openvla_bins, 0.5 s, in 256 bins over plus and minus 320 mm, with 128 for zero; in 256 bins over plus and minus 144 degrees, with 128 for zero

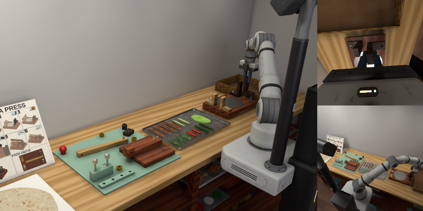R 556 -159 2234, -3 92 40, 68 31 -66, 18. Base. Camera 890, 4 -92 -40

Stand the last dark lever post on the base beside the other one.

128 130 129 128 128 128 0 128 128 128
